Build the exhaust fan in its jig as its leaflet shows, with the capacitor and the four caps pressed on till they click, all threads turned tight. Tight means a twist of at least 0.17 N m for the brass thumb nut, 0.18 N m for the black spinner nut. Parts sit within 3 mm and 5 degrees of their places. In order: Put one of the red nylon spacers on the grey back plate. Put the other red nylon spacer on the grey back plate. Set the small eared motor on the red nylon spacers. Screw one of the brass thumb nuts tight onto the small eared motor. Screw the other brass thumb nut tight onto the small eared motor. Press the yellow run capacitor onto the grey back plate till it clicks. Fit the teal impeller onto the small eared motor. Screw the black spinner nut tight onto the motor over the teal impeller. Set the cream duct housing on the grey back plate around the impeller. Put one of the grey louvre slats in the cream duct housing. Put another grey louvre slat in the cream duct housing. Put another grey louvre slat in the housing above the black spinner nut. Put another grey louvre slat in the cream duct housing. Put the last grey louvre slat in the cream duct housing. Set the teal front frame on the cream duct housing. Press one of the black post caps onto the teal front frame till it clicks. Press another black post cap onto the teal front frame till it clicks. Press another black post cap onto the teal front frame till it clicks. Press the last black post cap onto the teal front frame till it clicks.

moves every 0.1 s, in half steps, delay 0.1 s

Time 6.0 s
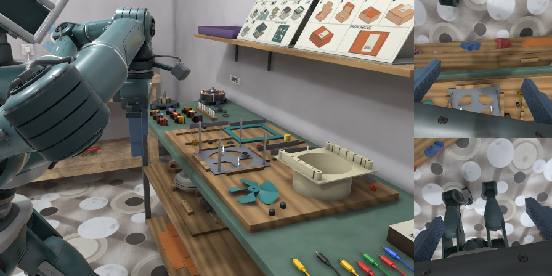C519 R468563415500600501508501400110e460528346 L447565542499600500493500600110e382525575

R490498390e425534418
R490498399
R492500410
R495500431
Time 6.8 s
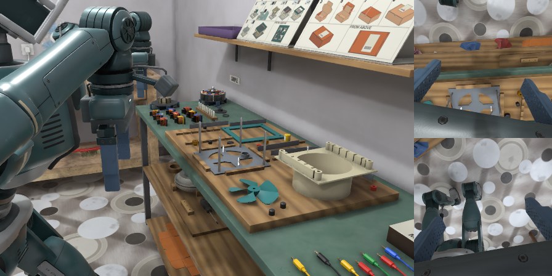C519 R465564384500600501508501400110e437540322 L447565542499600500493500600110e382525575

hold
hold
L499502504500496500500
L500506510500490500500
L499510517498482499500
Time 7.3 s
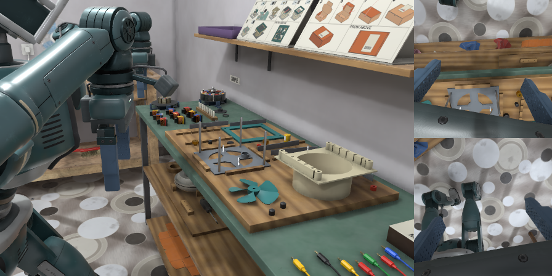C519 R465563384500600500508500400110e437539322 L447566543499600500491500600110e382525575

L499514523500476497500
L500518528500470497500
L500522531498464499500e485524506
L499528533498460499500e488534508
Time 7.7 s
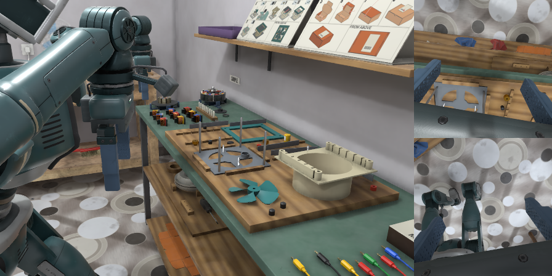C519 R465563385500600500508500400110e437539322 L447569548501600499473501596110e379528576

L499532533498458499500e490540510
L500534531500458500500e491536508
L503536528499458502500e496534507
L504540527499458502500e499536507
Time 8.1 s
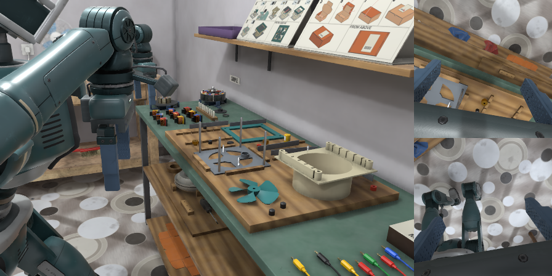C519 R465564385500600500508500400110e437539322 L447576554502600498445502583110e377536578

L505540522499460502500e502536507
L506538518502464501500e505534507
L507534514502468501500e508534506
L508530509502472501500e508530506
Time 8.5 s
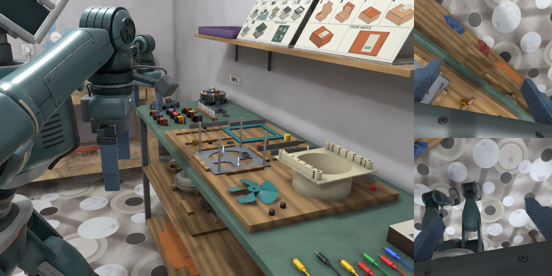C519 R465563385500600500508500400110e437540322 L448584559501600498424502565110e377543579

L508526506502476501500e512524505
L508522506502480501500e510516503
L506516505502486501500e506510502
L503510503502490501500e503508503
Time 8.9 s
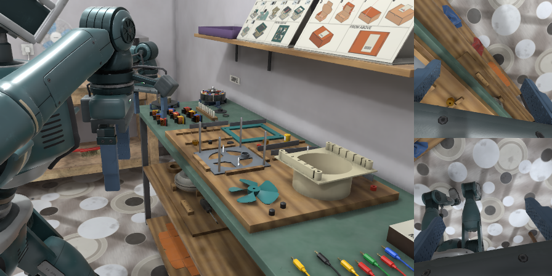C519 R465563385500600500508500400110e437539322 L450589560500600499414501551110e379548580

L502506501e504506501
hold
L500500500
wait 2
B501500498
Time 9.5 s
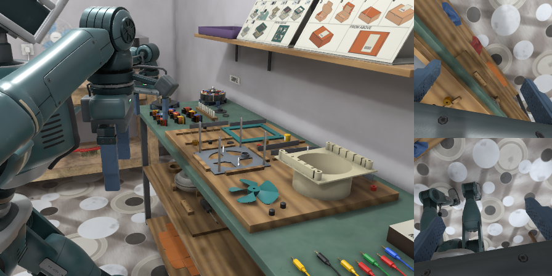C519 R465563385500600500508500400110e437539322 L450590560500600500412500548110e380549580

B505502491
B511504479
B519506466
B525508455
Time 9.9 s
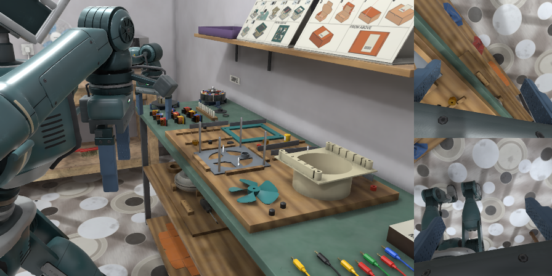C519 R465563383500600500505500400110e436539322 L455590559500600500414500550110e385549581

B531510445
B536511436
B540511429
R501500498 B542511424
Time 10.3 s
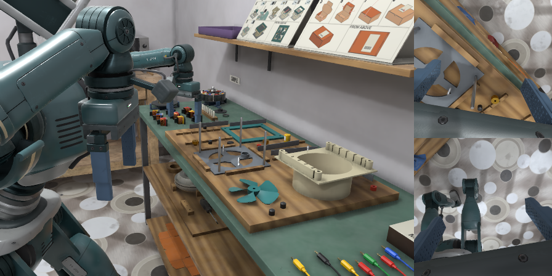C519 R467563376500600500489500401110e428539320 L484590552500600500423500563110e418549584

B544512421
B544512421
B543512422
B541512426
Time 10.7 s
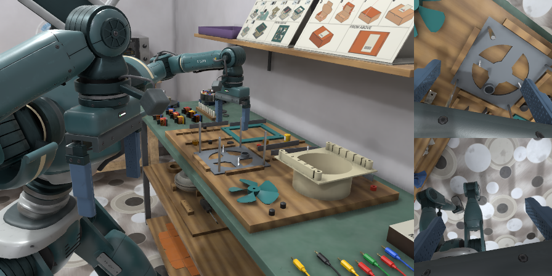C519 R467563365500600500467500406110e416539319 L524590532500600500439500579110e467549579

B538511431
B534510439
B529509448
B523507459
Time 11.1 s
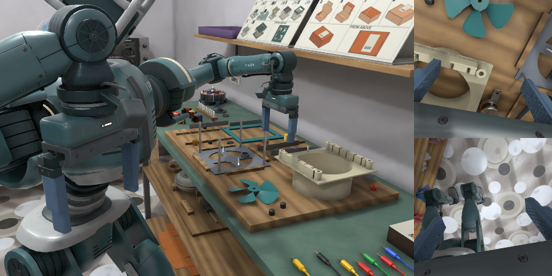C519 R465563355500600500449500414110e406539321 L555590507500600500456500590110e509549564

B516505470
B509503483
hold
hold
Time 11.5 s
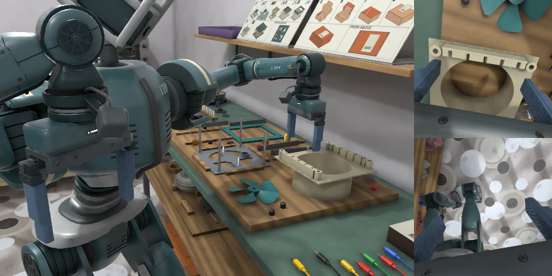C519 R463563351500600500441500420110e401539322 L567590493500600500465500594110e527549555

hold
hold
hold
L509506479500500500460
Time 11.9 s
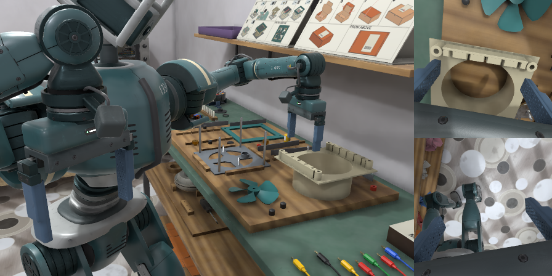C519 R463563351500600500441500419110e401539322 L567590494500600500465500594110e526549555

L520514457500500500460
L536524428500500500460
L546528413500500500460
L552532406500500500460
